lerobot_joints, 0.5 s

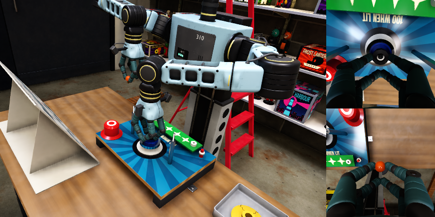R joints 115 38 -99 122 -70 86 -8, 355 -83 202, 0 0 -100, 0 -100 0, 16, tips 19 -17 131, 19 15 130, -19 6 128, -19 -6 128. L joints 97 42 -101 105 -87 83 155, 462 148 106, 0 0 -100, -6 100 0, 27, tips 18 21 130, 19 -22 131, -19 -5 126, -19 6 126. Torso joints 715. Base. Camera 850 576 534, -63 -60 -49, -73 68 10
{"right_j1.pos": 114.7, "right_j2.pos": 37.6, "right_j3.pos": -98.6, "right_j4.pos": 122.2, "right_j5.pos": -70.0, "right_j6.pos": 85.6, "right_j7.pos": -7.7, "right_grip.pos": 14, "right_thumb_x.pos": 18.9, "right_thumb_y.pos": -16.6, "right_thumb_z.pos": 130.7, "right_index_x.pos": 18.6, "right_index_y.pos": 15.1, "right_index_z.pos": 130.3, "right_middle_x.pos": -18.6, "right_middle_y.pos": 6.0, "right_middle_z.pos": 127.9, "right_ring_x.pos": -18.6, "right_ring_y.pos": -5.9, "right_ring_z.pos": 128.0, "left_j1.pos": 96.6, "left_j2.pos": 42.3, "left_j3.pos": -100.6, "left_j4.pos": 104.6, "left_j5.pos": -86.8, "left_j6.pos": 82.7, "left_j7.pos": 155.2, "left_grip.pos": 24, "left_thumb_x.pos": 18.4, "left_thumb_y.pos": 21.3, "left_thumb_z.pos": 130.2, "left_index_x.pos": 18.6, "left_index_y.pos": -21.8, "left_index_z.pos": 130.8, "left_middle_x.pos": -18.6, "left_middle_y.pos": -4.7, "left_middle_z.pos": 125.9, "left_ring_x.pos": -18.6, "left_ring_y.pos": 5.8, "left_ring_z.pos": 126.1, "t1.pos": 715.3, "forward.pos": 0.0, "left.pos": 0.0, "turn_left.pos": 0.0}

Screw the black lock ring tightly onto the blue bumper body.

{"right_j1.pos": 114.7, "right_j2.pos": 37.6, "right_j3.pos": -98.5, "right_j4.pos": 122.3, "right_j5.pos": -69.9, "right_j6.pos": 85.6, "right_j7.pos": -7.5, "right_grip.pos": 0, "right_thumb_x.pos": 19.3, "right_thumb_y.pos": -7.5, "right_thumb_z.pos": 127.3, "right_index_x.pos": 16.6, "right_index_y.pos": 0.2, "right_index_z.pos": 124.4, "right_middle_x.pos": -18.6, "right_middle_y.pos": -0.9, "right_middle_z.pos": 124.6, "right_ring_x.pos": -18.6, "right_ring_y.pos": 0.9, "right_ring_z.pos": 124.7, "left_j1.pos": 96.8, "left_j2.pos": 40.4, "left_j3.pos": -100.3, "left_j4.pos": 105.9, "left_j5.pos": -86.8, "left_j6.pos": 82.9, "left_j7.pos": 102.5, "left_grip.pos": 11, "left_thumb_x.pos": 18.4, "left_thumb_y.pos": -1.6, "left_thumb_z.pos": 121.3, "left_index_x.pos": 18.6, "left_index_y.pos": 12.6, "left_index_z.pos": 113.8, "left_middle_x.pos": -18.6, "left_middle_y.pos": 11.6, "left_middle_z.pos": 116.3, "left_ring_x.pos": -18.6, "left_ring_y.pos": -10.9, "left_ring_z.pos": 116.5, "t1.pos": 714.8, "forward.pos": -0.1, "left.pos": 0.1, "turn_left.pos": 0.0}
